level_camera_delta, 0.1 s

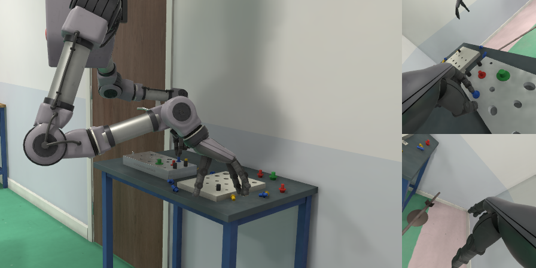R 55 343 1078, 5 98 -18, 96 1 28, 96, tips 15 -12 123, 26 105 124, 5 106 125, -16 106 122, -40 102 103. L -80 432 1871, -6 100 -6, -45 2 89, 11, tips 15 -27 125, 22 -62 125, 5 -43 74, -11 -40 66, -27 -38 59. Base. Camera 500, 1 18 98, 100 -3 0

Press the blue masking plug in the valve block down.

R499499498500500500500 L495516499502499501505t500500500i501490503m500500500r500499499l500499499
